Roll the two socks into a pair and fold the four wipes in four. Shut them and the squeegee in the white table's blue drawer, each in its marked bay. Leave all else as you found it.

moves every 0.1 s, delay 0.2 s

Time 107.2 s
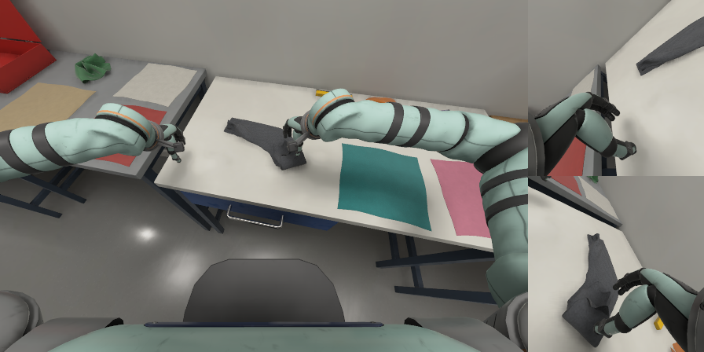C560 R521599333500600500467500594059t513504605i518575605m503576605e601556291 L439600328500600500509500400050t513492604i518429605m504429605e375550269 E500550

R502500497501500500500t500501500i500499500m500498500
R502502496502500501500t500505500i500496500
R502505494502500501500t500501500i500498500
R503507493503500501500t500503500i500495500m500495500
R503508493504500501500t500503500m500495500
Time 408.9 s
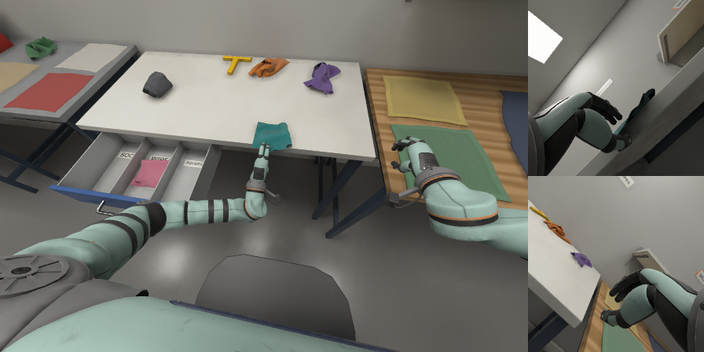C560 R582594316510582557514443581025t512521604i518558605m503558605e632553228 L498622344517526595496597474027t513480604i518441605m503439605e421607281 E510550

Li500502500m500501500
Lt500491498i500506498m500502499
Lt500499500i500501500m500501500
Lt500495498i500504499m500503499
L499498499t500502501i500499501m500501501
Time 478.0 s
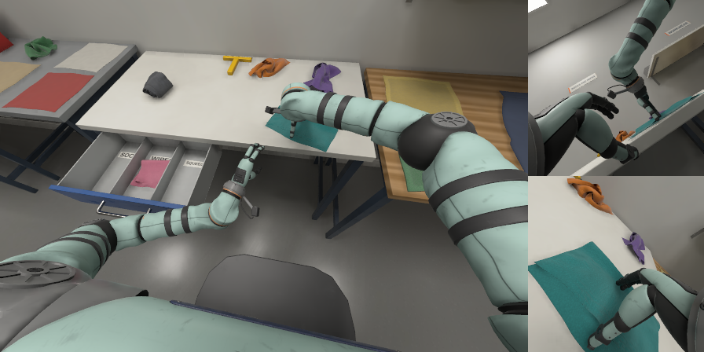C560 R527618369501600502550498587081t512489603i518589604m503589605e565556294 L493613330548544576492588453062t512498604i518423606m503424605e399603268 E510550

hold
hold
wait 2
R501499498
R502499498
hold
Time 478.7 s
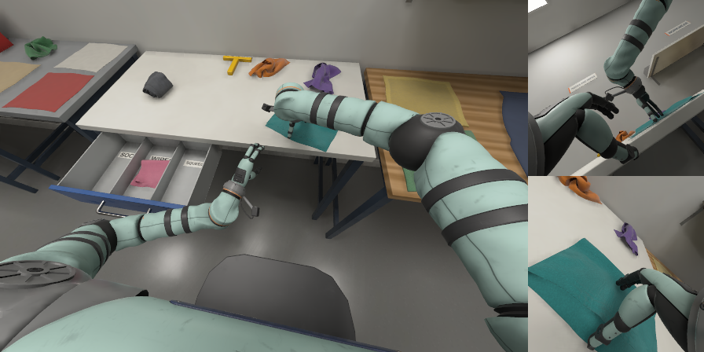C560 R527618367501600501560498580081t512489603i518589604m503589605e562556294 L493613330548544576492588453062t512498604i518423606m503424605e399603268 E510550

hold
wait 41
R500492498501499499500
R500486498502498499500e503491501
R501485498502495499500e506490501
R501488498501492499500e509493500
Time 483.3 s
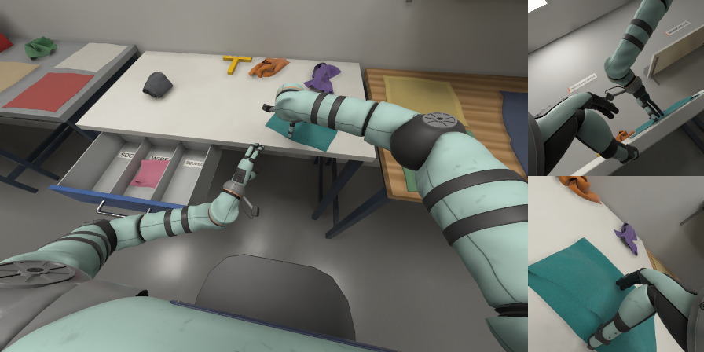C560 R527617367502600502560497580081t512489603i518589604m503589605e563555294 L493613330548544575492588453062t512498604i518423606m503424605e399603268 E510550

R501492499501488499500
R501496499501485500500
R501498499500484500500
R502498499500483500500
R502498499500483500500
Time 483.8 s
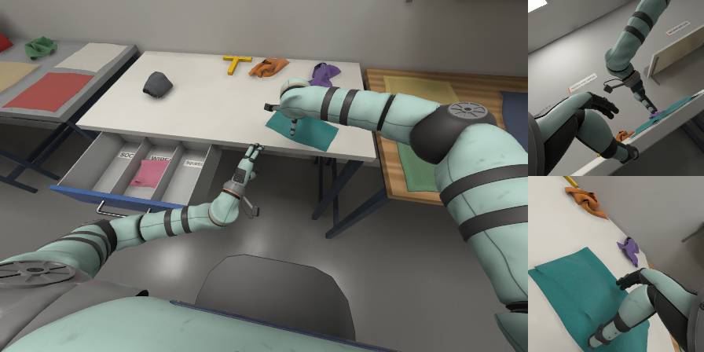C560 R527612367503600505544494590081t512489603i518589604m503589605e570551294 L493613330548544575492588453062t512498604i518423606m503424605e399603268 E510550

R501498499500483501500
R501498499500483501500
R502498499500483500500
R502498500500484500500
R502498500500484500500
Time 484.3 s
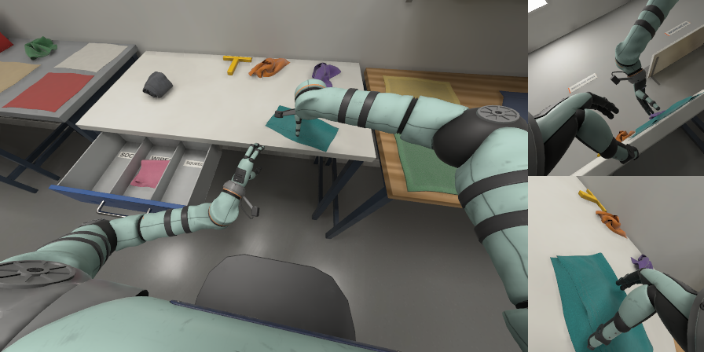C560 R527612367501600505513494599081t512489603i518589604m503589605e578552292 L493613330548544575492588453062t512498604i518423606m503424605e399603268 E510550

R502498500500483500500
R502498500500483501500e507499498
R503499500500483501500
R503499500500483500500
R502498500500483500500
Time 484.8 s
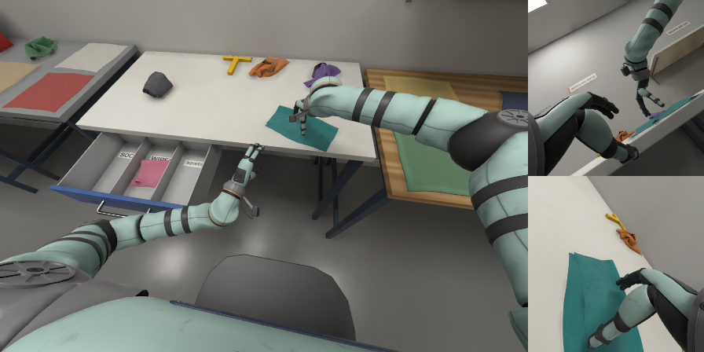C560 R528612368499600505481495598081t512489603i518589604m503589605e583552290 L493613330548545575492588453062t512498604i518423606m503424605e399603268 E510550

R502498500500483500500
R503498500500484500500
R503499500500484500500
R502498500500487500500
R502498499501491500500
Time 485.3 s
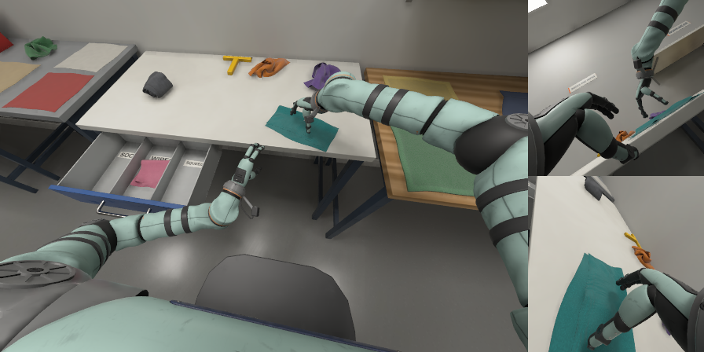C560 R529612369497600504451495587081t512489603i518589604m503589605e586553289 L493613330548544576492588453062t512498604i518423606m503424605e399603268 E510550

R501499499501495500500
hold
hold
R500498498
hold
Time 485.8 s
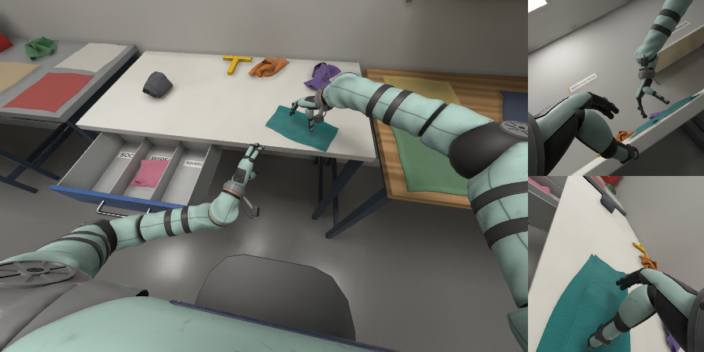C560 R530612369496600505439494579081t512489603i518589604m503589605e586556289 L493613330548545576492588453062t512498604i518423606m503424605e399603268 E510550

hold
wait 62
R502504501499500499500
R503510502498500499500
R501513501
R500512500500501500500
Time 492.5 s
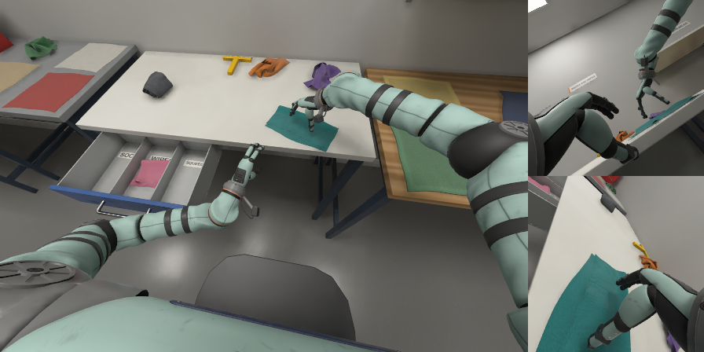C560 R530613370497600504439495579081t512489603i518589604m503589605e585556289 L493613330548544576492588453062t512498604i518423606m503424605e399603268 E510550

R500507499500505500500
R501501500500509499500
R500499501500512500500
R499499503501514500500
R500499504501514500500t502501501e493492504
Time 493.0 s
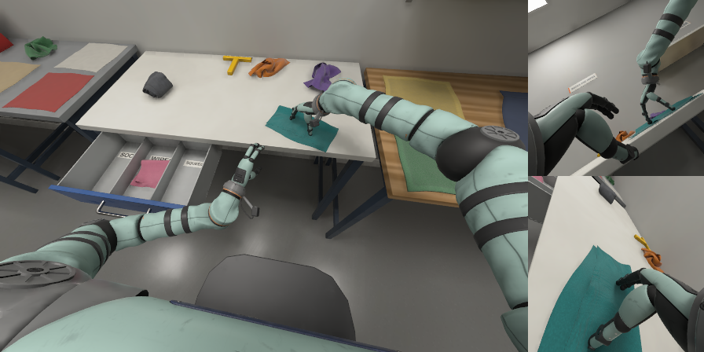C560 R531618371498600502444497583081t512489603i518589604m503589605e583558290 L493613330548544576492588453062t512498604i518423606m503424605e399603268 E510550

R499499502500514500500t502502501
R498499500500514500500
R499499499501514500500t502503501
R499499499501514500500
R499499499501514500500
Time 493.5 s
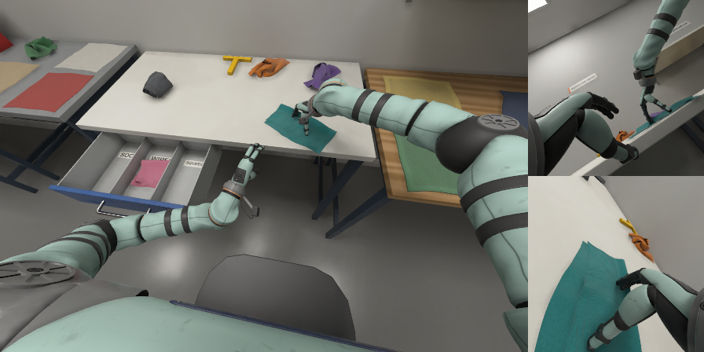C560 R530618372499600503468497595081t512488603i518589604m503590605e580554291 L493613330548544576492588453062t512498604i518423606m503424605e399603268 E510550

R499499498500514500500t502502501
R499499497500514500500
R499499498501514500500
R499499498501514500500
R499499497500514500500
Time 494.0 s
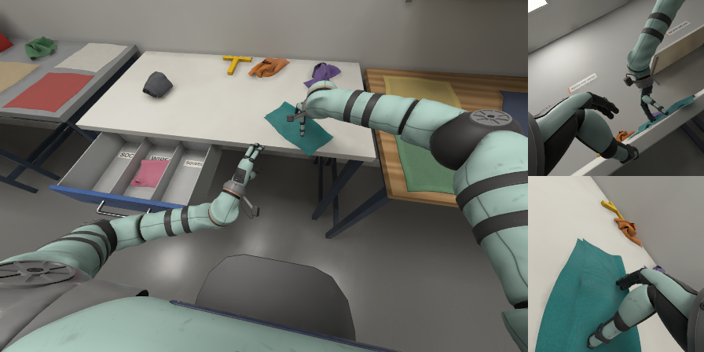C560 R530618372500600503495497600081t513490603i518589604m503590605e577553292 L493613330548544576492588453062t512498604i518423606m503424605e399603268 E510550

R498500497500514500500
R499500497501514500500
R499499496501514500500
R498500494500514500500
R498500494500514500500
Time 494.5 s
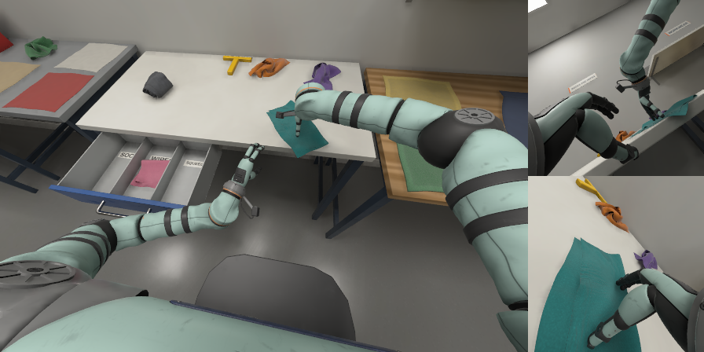C560 R529618371501600503521497598081t513490603i518589604m503590605e572553293 L493613330548544576492588453062t512498604i518423606m503424605e399603268 E510550

R498500493500514500500e487499502
R498500493500513500500
R498499494501510499500t501500500
R499499496501507499500
R500500497500504500500
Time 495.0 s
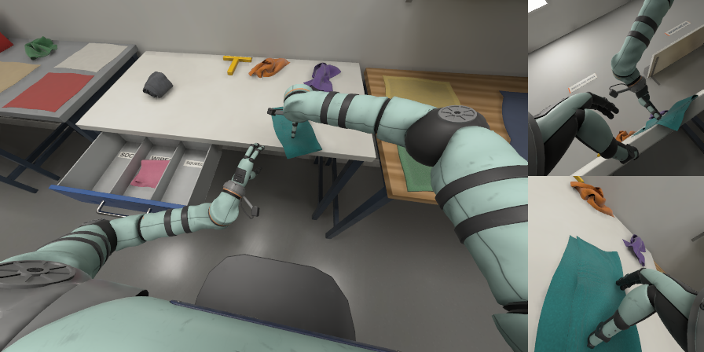C560 R528618369501600503546497589081t513490604i518589604m503590605e567553294 L493613330548544576492588453062t512498604i518423606m503424605e399603268 E510550

hold
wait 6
Rt500499500
hold
hold
hold
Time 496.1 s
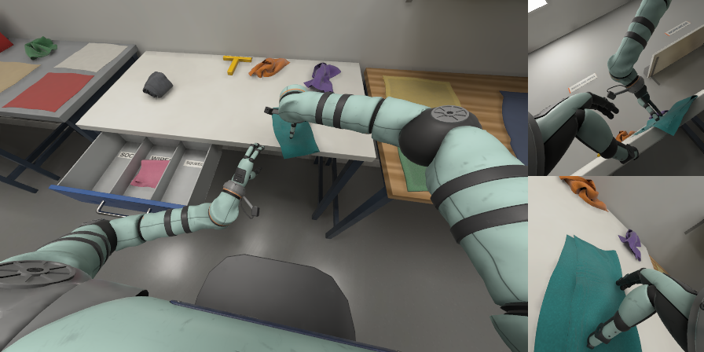C560 R528618368502600503552497585081t513489603i518589604m503590605e565553295 L493613330548544576492588453062t512498604i518423606m503424605e399603268 E510550

hold
R500500498500502500500
R499500498500504500500
R498500499500506500500t500501500
R497500499500508500500t501501500
R496500498500508500500
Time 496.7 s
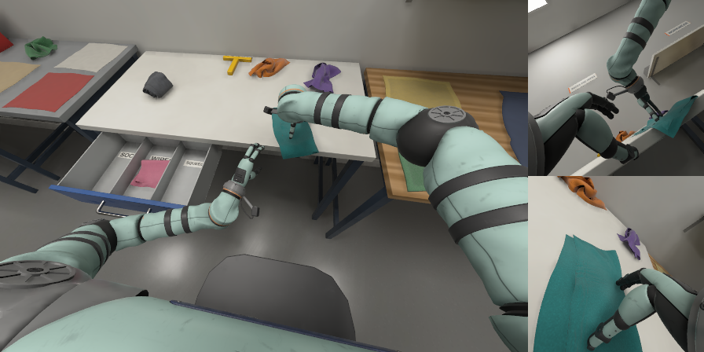C560 R527618368502600503555497584081t512489603i518589604m503590605e564553295 L493613330548544576492588453062t512498604i518423606m503424605e399603268 E510550

R497499498500508500500
R498499498500509500500t502502501
R498499498501509499500
R497499496501508499500
R497500495500508500500t501502501
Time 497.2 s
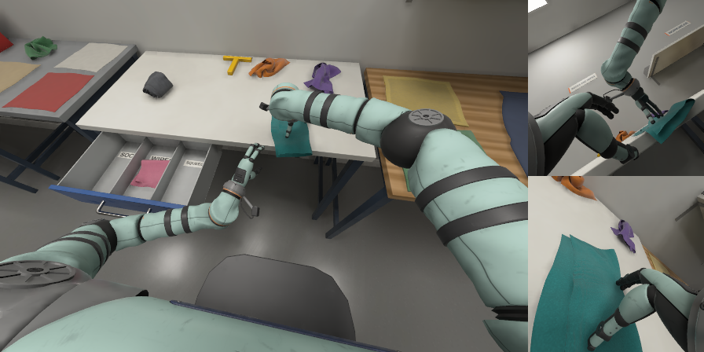C560 R526618368502600502567497574081t513489603i518589604m503590605e557554295 L493613330548544576492588453062t512498604i518423606m503424605e399603268 E510550

R498500496500507500500
R499500497500505500500
hold
R500500498t502500500
Rt503500500
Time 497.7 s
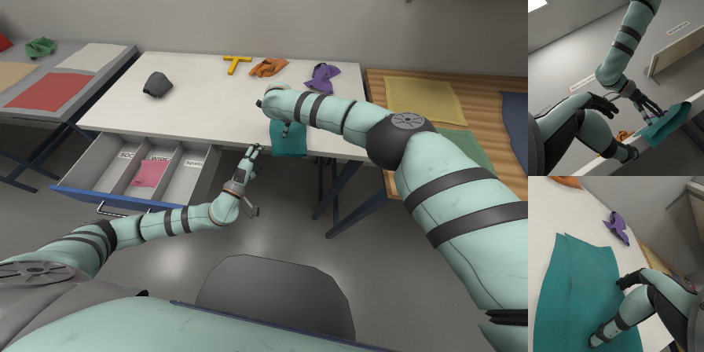C560 R524618367502600502577497564081t512490603i518589604m503590605e552555295 L493613330548544576492588453062t512498604i518423606m503424605e399603268 E510550

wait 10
Rt502501500
hold
Rt502502501
hold
Rt501503501
Rt501503500
hold
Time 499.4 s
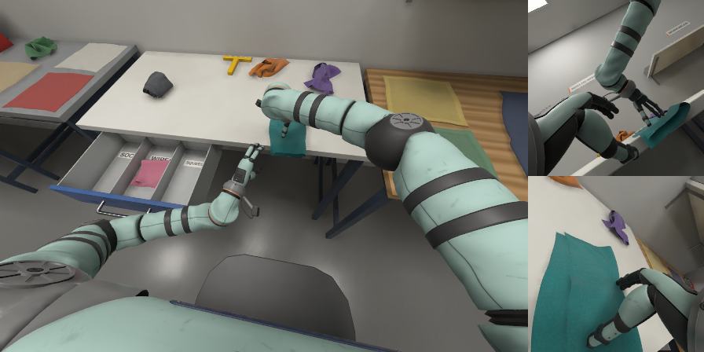C560 R524618367502600502577497564081t514490603i518589604m503590605e552555294 L493613330548544576492588453062t512498604i518423606m503424605e399603268 E510550

hold
Rt500503501
Rt500503501
hold
Rt500504501
hold
Rt500504500
hold
Rt499502499
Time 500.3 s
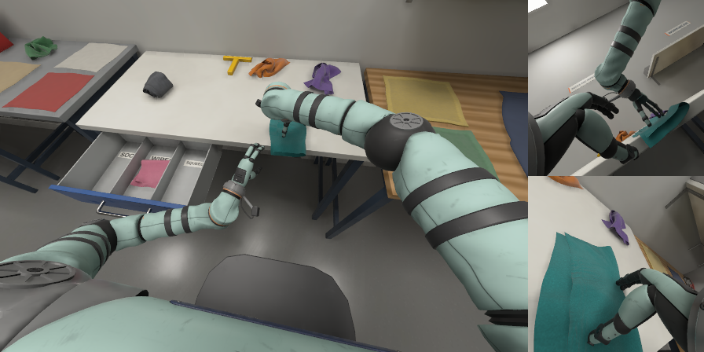C560 R524618367502600502577497564081t514492603i518589604m503590605e552555295 L493613330548544576492588453062t512498604i518423606m503424605e399603268 E510550

hold
Rt499501500
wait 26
R501500496500500499500
R500500494500501499500
R500500495500501500500
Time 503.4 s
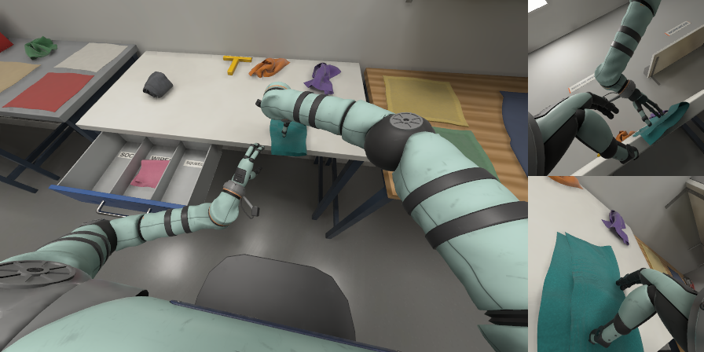C560 R524618367502600502577497564081t513494603i518589604m503590605e552555294 L493613330548544576492588453062t512498604i518423606m503424605e399603268 E510550

hold
hold
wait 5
R502490497502497498500
R503481496503493497500t499503501i500498501m500497500
R504478495505490496500t499499501i500499500m500499500e520483502
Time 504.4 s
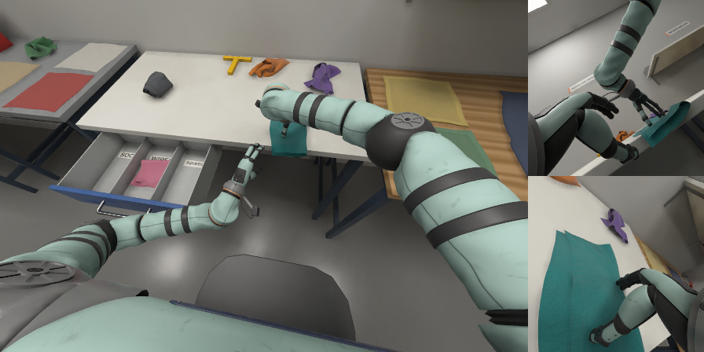C560 R524618365502600502578497562081t513494603i518589604m503590605e552555294 L493613330548544576492588453062t512498604i518423606m503424605e399603268 E510550

R505479492508488495500i500498501m500498500
R507484488510488496500t500497501
R509490485511489497500t500500501i500499500m500497500 L501499499501501500500
R510493482512490497500 L502499499
R510494479512490497500t500503500i500499500 L502499499500500500500
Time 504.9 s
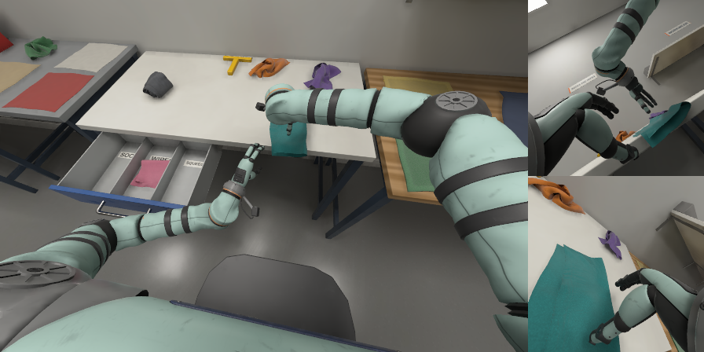C560 R526609363508598516564483574081t512493604i517586605m503587605e565547295 L493613330548544575492588453062t512498604i518423606m503424605e399603268 E510550

R510495476512490497500t500503501i500499501 L502499499
R511495474512489497500t500512502i500492502m500496500 L502499499
R510496473512489497500t500503500i500496500 L503499499
R509498473512490498500t500508501i500495501e526513490 L503499499500501500500
R508499474512490498500t500495499i500504499e527522488 L503500500
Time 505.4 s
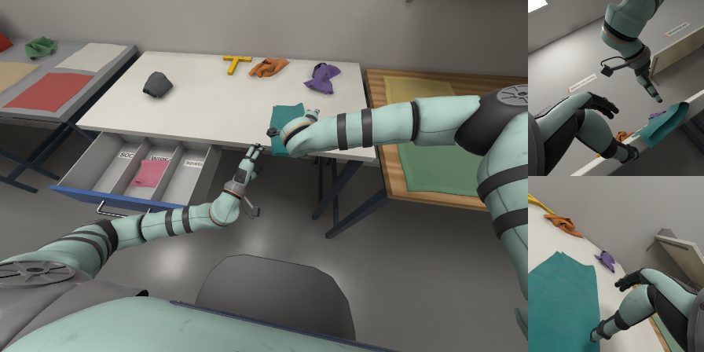C560 R531606352508591540547461579073t512498605i517583606m503584605e581544292 L494614330549544575492588454062t512498604i518423606m503424605e400604268 E510550

R506499476512490497500t500499499i500500499m500495500e524523487 L503500500
R504499478513490497500e520522487 L503500499
R502500480513489497500e517521488 L503500499
R499504482513490498500t500501500i500499500m500499500e514524488 L504501500500500499500
R498508483514491500500t500509501i500494501m500496500e510526488 L505501500500501499500
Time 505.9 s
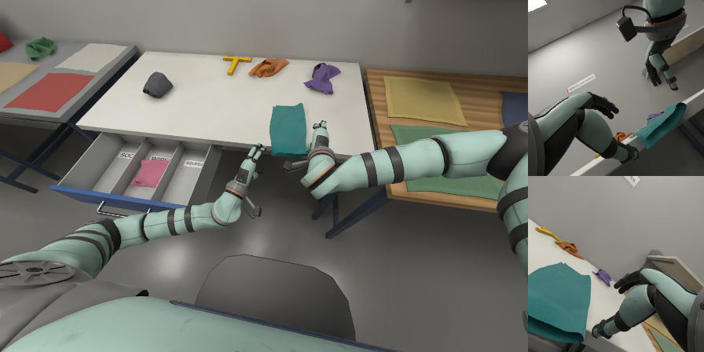C560 R534605339502579562529440575066t513500605i517579606m503578605e594554285 L496614330550544575491588454062t512498604i518423606m503424605e400604269 E510550

R496512483514491501500t500501500i500499500m500499500e507527488 L506500500
R495517484514490500500t500504500i500498500m500498500e504528488 L507501500
R495519486514490500500t501512499i500492500m500496499e502527488 L507502501
R495519488514490501500t500499500i500501500m500501500e500526488 L507503502
R495518492515491500500t500494499i500503499m500503500e498525489 L507504503502501499500
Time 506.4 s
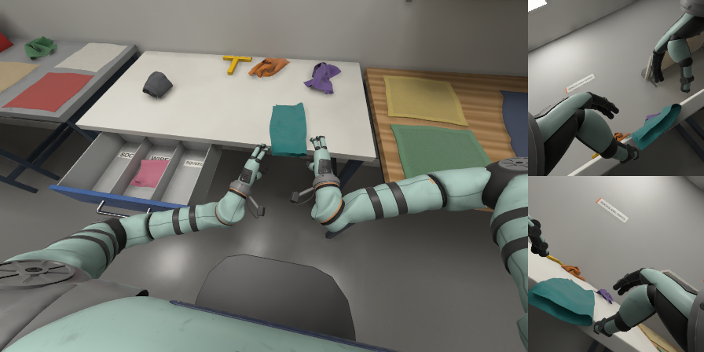C560 R532609330490560579515422561059t513504605i517576606m503575605e599567278 L499615331551544574492588454062t512498604i518423606m503424605e403605269 E510550

R496517496515493500500e495525490 L506505504505501499500
R497516503515496499500e491526491 L505509507510500498500
R498514509516499497500e487526492 L505513509514500497500
R499510510513500498500e487520494 L505512508512500498500
R500506508508500499500e490513497 L503508506509500499500
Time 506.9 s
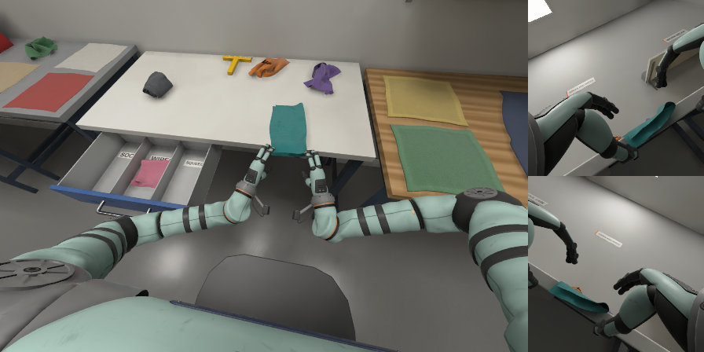C560 R530619328478537590507408539062t513502604i517577605m503577605e597582272 L502619334552536578493592461062t512498604i518423606m503424605e408608271 E510550

R500502504504500499500 L501503502
R500500500
hold
L500499499
hold
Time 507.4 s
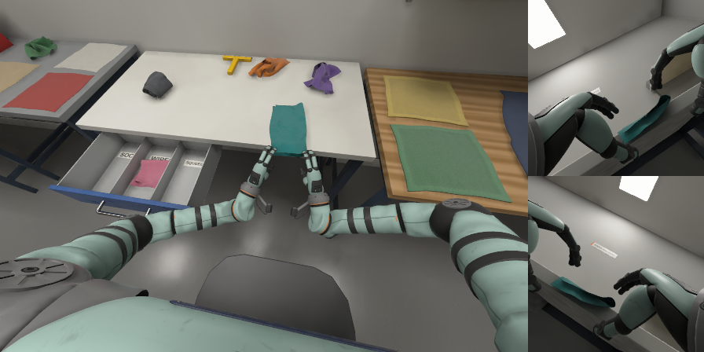C560 R529623332479524595505403525063t513502604i517577605m503577605e593588270 L504623337553524582496597475062t512498604i518423606m503424605e414609272 E510550

hold
R499498500
hold
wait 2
R499499506t500501500i500499500m500499500 L503498505
R498499514t500502500i500498500m500499500 L507499512t500499500i500501500m500501500
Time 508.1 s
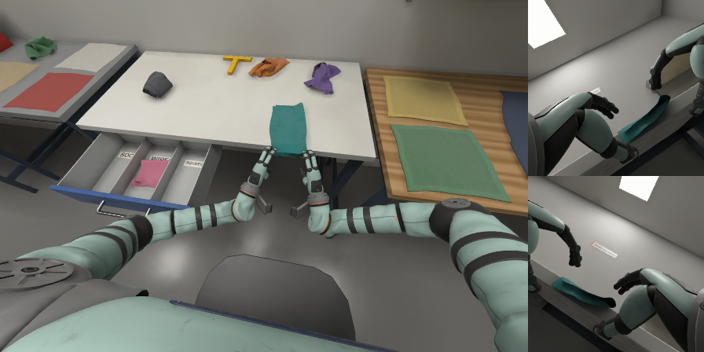C560 R529623332479524595505403526063t513502604i517577605m503577605e593588271 L504623337553524582495597474062t512498604i518423606m503424605e414609272 E510550

R498499519m500498500 L510499517t500495500
R497499521t500503500i500497500m500497500e492502503 L510499519t500497500m500502500
R497499515t500506500i500496500m500498500 L508499514t500497500
R499499507t500502500i500499500 L504499507t500491500i500506500m500504500
R500498502 L501498502t500499500i500499500m501500500
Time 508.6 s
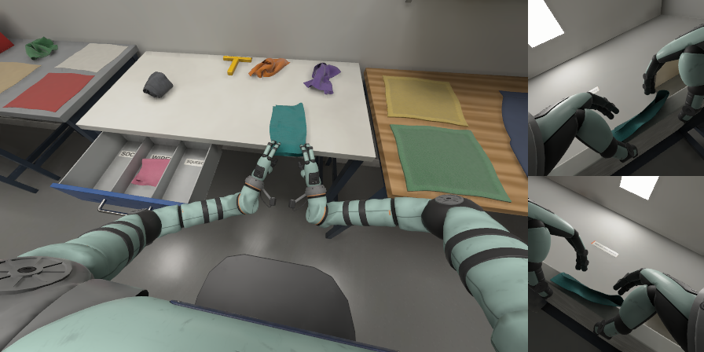C559 R528623340479524595505403525059t513503604i517575605m503575605e590588273 L508623344553524582496597475058t513495604i518424606m503425605e419609277 E510550

R500498500 Lt500502500i500501500m501500500
Lm500499500
Rt500502500i500497500m500497500 Lt500501500m500503500
Rt500504500m500499500 Lt500498500i500499500m500501500
Rt500510500i500493500m500497500e501504496 Lt501492500i500503500m500502500
Rt500501500i500499500 Lt500499500
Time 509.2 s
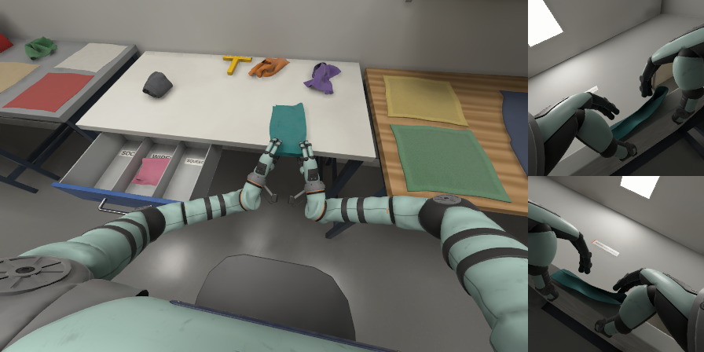C560 R528623342479524595505403526055t513506604i517573605m503573605e589588273 L509623346553524582495597474055t512494604i518426606m504427605e420609278 E510550

Rt500498500 Lt500494500i500504500m500503500
Lt500503500i500501500m500501500
Rt500502500i500498500 Lt500501500i500499500
R499498498t500508500i500495500m500498500 L500498499t500496500i500503500m500502500
Rt500504500m500495500e501504496 L500498498t500498500i500502500
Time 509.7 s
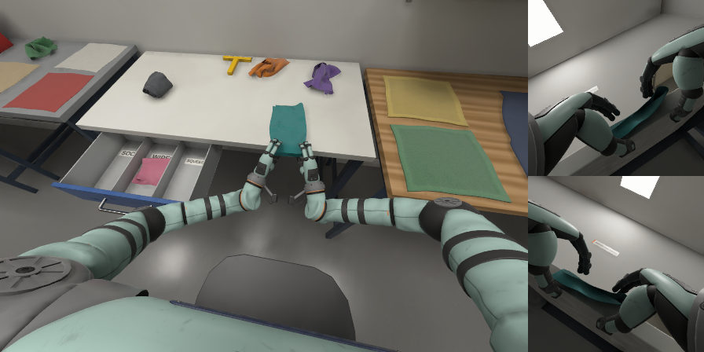C560 R528623342479524595505404526049t513509604i517570605m503571605e589589272 L509623346552524582495597474046t513489605i518430606m504430605e421609277 E510550

R500497498t500505500m500497500 L499497498t500497500i500504500m500505500
Rt500501500e502504496 Lt500497500i500505500m500505500
R500498498t500499500m500498500 L500498498m500505500
R500498498t500504500i500497500e501504496 L500498498t500496500i500505500m500505500
R500497498t500501500i500498500m500498500e501504495 Lt500496500i500505500m500504500
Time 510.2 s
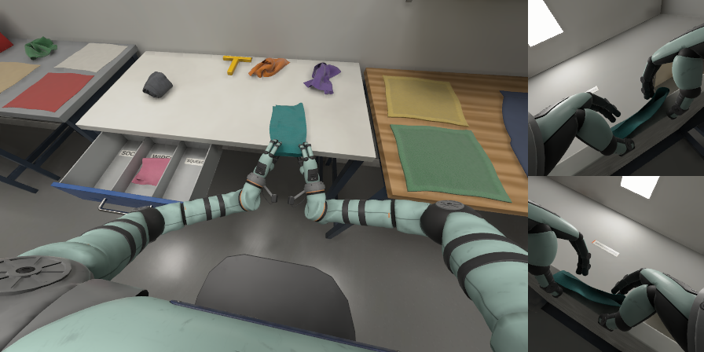C560 R528623342479524595505403526039t513515604i517565605m504567605e590591270 L508622345553524582495597474041t513487605i518433606m504434605e420609277 E510550

Rt500504500i500496500m500495500e501504495 L500497499t500496500i500506500m500505500
R499497498t500504500i500496500m500495500 L500497498t500496500
R499497498i500496500m500495500 Lt500496500i500506500m500505500
R500497498t500504500i501496500m500495500 L499497499t499496500m500504500
R500497498t500504500i501496500m500495500 L500496499t499495500i500505500m500505500
